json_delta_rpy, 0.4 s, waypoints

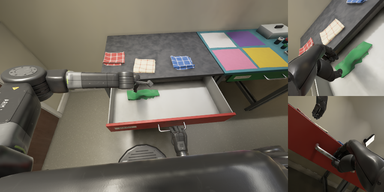R 240 -190 754, 77 -1 -64, 64 1 77, 0, tips 15 40 124, 22 52 125, 4 51 125, -12 56 120, -27 55 109. L 482 2 874, 4 -1 -100, -97 24 -4, 34, tips 16 -24 123, 21 -72 125, 4 -74 125, -12 -74 122, -28 -76 110. Base. Head -5 56. Camera 68 -8 1411, 55 -5 -84, -9 -100 0

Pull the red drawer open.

{"right": {"position": {"x": 21.8, "y": 0.3, "z": 1.3}, "rotation": {"roll": 0.8, "pitch": -0.1, "yaw": 0.1}, "thumb": {"thumb_x": 2.3, "thumb_y": 31.2, "thumb_z": -16.0}, "index": {"index_x": -2.3, "index_y": -14.6, "index_z": -6.8}, "middle": {"middle_x": 0.6, "middle_y": -1.5, "middle_z": -1.5}, "ring": {"ring_x": 0.6, "ring_y": -3.3, "ring_z": -1.7}, "little": {"little_x": 1.8, "little_y": -5.9, "little_z": -1.9}}, "left": {"position": {"x": 7.5, "y": 24.4, "z": 39.9}, "rotation": {"roll": 0.9, "pitch": -0.7, "yaw": -11.5}, "grip": 0.40, "thumb": {"thumb_x": -0.9, "thumb_y": 4.0, "thumb_z": 0.8}, "index": {"index_x": 0.0, "index_y": -1.7, "index_z": 0.9}, "middle": {"middle_x": 0.0, "middle_y": 1.5, "middle_z": 0.0}, "ring": {"ring_x": 0.0, "ring_y": 0.2, "ring_z": 0.0}, "little": {"little_x": 0.1, "little_y": 0.2, "little_z": 0.0}}, "head": {"pan": 0.2, "tilt": 0.0}}
